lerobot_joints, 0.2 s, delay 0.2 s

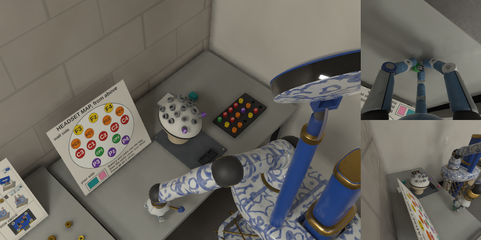R joints -91 58 -33 98 27 32 -49, 302 423 759, 22 -8 -97, -13 98 -11, 19, tips 0 -19 147, 12 6 145, -17 10 147. Torso joints 527. Base. Camera -359 807 2331, 49 -37 -79, -61 -79 -1
{"j1.pos": -90.9, "j2.pos": 57.7, "j3.pos": -32.5, "j4.pos": 98.1, "j5.pos": 26.7, "j6.pos": 32.1, "j7.pos": -49.5, "grip.pos": 13, "thumb_x.pos": 0.0, "thumb_y.pos": -19.0, "thumb_z.pos": 146.9, "index_x.pos": 11.8, "index_y.pos": 6.4, "index_z.pos": 145.0, "middle_x.pos": -16.8, "middle_y.pos": 10.5, "middle_z.pos": 147.5, "t1.pos": 526.6, "forward.pos": 0.0, "left.pos": 0.0, "turn_left.pos": 0.0}

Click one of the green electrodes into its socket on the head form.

{"j1.pos": -91.0, "j2.pos": 57.4, "j3.pos": -32.6, "j4.pos": 98.3, "j5.pos": 26.5, "j6.pos": 32.3, "j7.pos": -49.5, "grip.pos": 19, "thumb_x.pos": 0.0, "thumb_y.pos": -23.9, "thumb_z.pos": 146.4, "index_x.pos": 17.4, "index_y.pos": 9.6, "index_z.pos": 145.4, "middle_x.pos": -20.5, "middle_y.pos": 12.3, "middle_z.pos": 147.0, "t1.pos": 526.6, "forward.pos": -0.1, "left.pos": -0.1, "turn_left.pos": 0.0}
